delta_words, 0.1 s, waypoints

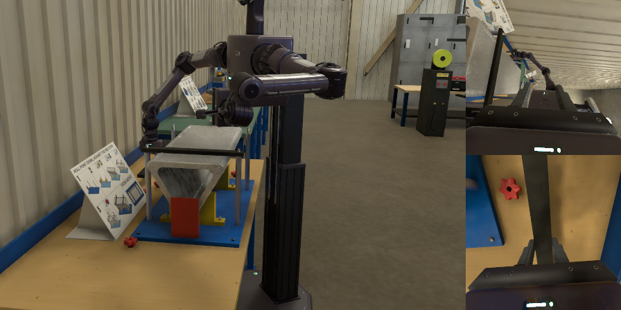R -402 644 2160, 0 100 0, -99 0 10, 34. L -68 208 1384, -42 -2 91, 1 -100 -1, 52. Base. Camera 715, 0 27 96, 100 -2 0

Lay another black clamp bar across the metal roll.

R up 5 near 1 tipaway 0 close 33 L near 1 tipaway 0 B500500500
